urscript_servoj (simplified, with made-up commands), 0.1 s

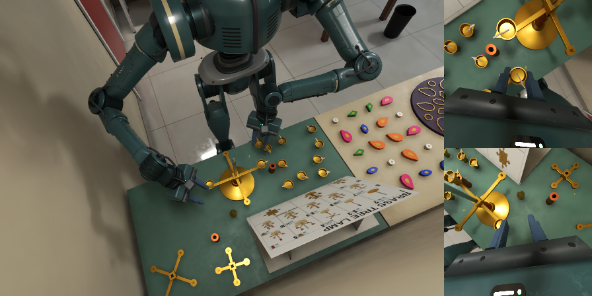R joints 6 61 -15 107 -101 64 -36, 439 -313 140, 32 44 -84, 80 -60 0, 41. L joints 59 17 -96 116 -141 78 57, 326 -52 105, 26 -26 -93, -71 -70 0, 32. Torso joints 452. Base. Camera 691 -263 913, -45 8 -89, 36 93 -9
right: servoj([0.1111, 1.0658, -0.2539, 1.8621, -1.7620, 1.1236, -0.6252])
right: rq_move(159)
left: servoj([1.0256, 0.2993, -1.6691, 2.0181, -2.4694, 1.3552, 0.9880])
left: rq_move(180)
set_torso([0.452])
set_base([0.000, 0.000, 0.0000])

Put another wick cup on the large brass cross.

right: servoj([0.3390, 0.9405, -0.3618, 1.5733, -1.7325, 1.2251, -0.8714])
left: servoj([1.0164, 0.1133, -1.6441, 1.9354, -2.4712, 1.4541, 1.0742])
left: rq_move(255)
set_base([0.000, 0.000, 0.0001])
